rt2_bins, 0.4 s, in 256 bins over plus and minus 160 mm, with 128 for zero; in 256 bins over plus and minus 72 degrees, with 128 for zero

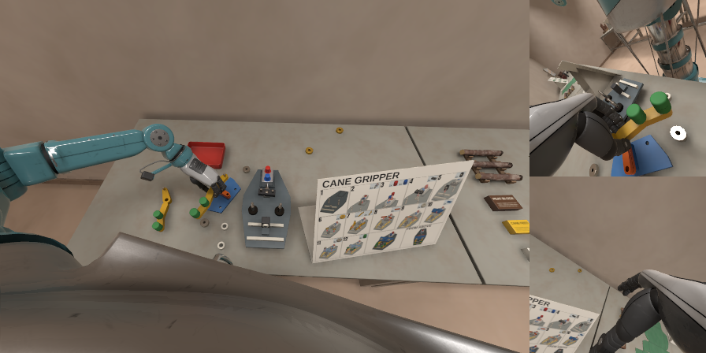R 426 -363 1298, 0 0 -100, 100 0 0, 96, tips 15 -12 123, 21 106 124, 4 106 125. L 352 259 878, 0 0 -100, 2 100 0, 16, tips 15 -31 124, 24 -61 126, 6 -61 125. Base. Head 15 57. Camera 111 18 1426, 52 14 -84, 26 -97 0

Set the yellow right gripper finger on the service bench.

0 128 128 128 128 128 128 0 128 128 128 128 128 128 128 128 128 128 191 79 128 128 120 253 128 128 128 128 128 128 128 128 128 128 128 128 128 128
